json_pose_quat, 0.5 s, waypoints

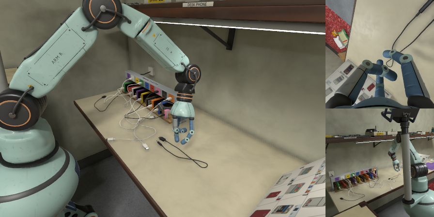R 410 -246 102, -34 -23 -91, 94 1 -35, 26, tips 0 29 103, 15 9 147, -15 9 147. Base. Camera 7 -655 536, 55 70 -46, 79 -62 1
{"arm": {"position": [0.410, -0.246, 0.102], "rotation": [0.045, -0.673, -0.709, 0.204], "gripper": 0.026, "thumb": [0.000, 0.029, 0.103], "index": [0.015, 0.009, 0.147], "middle": [-0.015, 0.009, 0.147]}, "base": [0.000, 0.000, 0.000]}

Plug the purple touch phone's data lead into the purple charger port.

{"arm": {"position": [0.366, -0.140, 0.111], "rotation": [0.019, -0.415, -0.865, 0.281], "thumb": [0.000, 0.030, 0.103], "index": [0.014, 0.009, 0.146], "middle": [-0.014, 0.009, 0.146]}}
